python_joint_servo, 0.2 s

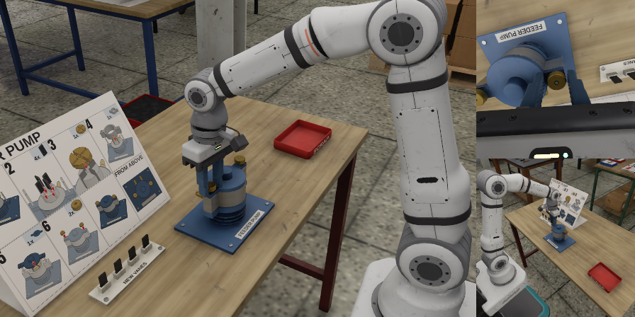R joints 0 12 111 0 57 -167, 512 -4 133, 0 0 -100, 24 97 0, 33. Torso joints 414. Camera 113 694 725, 36 -76 -55, -90 -44 0
arm.servo_j([0.009, 0.214, 1.934, 0.001, 0.997, -2.907])
arm.gripper.move(0.033)
torso.move(0.414)

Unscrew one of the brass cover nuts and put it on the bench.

arm.servo_j([0.009, 0.215, 1.933, 0.003, 0.996, -2.418])
